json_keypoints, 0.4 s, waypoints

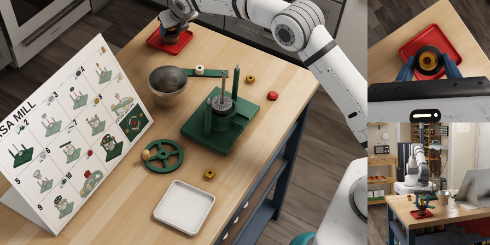R 835 -231 59, 43 -25 -87, -52 -86 -1, 53. Base. Camera 142 834 1116, 33 -55 -77, -86 -52 0
{"arm": {"points": [783.0, -200.2, 163.3, 853.6, -199.3, 59.6, 815.8, -262.1, 59.2]}, "base": [0.0, 0.0, 0.000]}

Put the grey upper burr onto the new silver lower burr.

{"arm": {"points": [683.6, -132.0, 262.6, 751.2, -133.7, 159.0, 722.8, -187.1, 159.0]}, "base": [0.1, 0.0, 0.000]}
